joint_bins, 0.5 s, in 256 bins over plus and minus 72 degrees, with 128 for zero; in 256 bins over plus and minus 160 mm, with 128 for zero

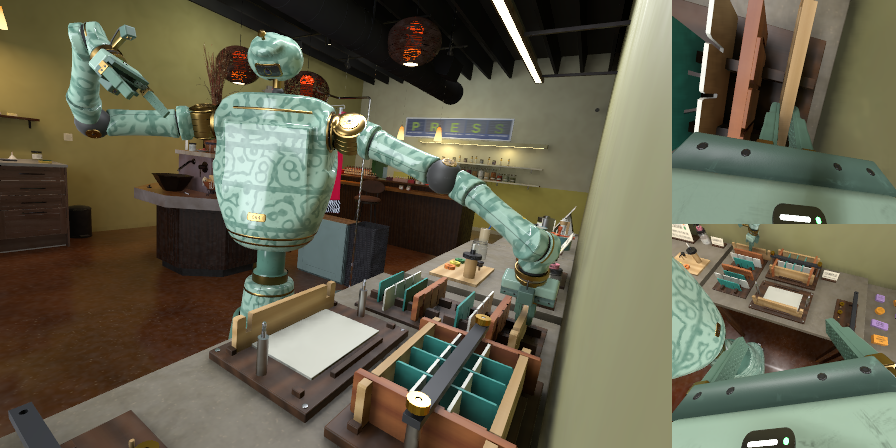R joints 73 58 -37 114 -90 96 -68, 396 -169 1329, 8 78 -62, 98 4 18, 110. L joints 42 69 -65 34 106 -87 -33, 237 751 908, -34 15 -93, 42 91 0, 14. Torso joints 443. Base. Camera 1113 422 1245, -97 -18 -18, -20 98 10

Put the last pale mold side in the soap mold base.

128 128 128 128 128 128 128 255 135 151 133 171 137 101 160 0 128 128 128 128
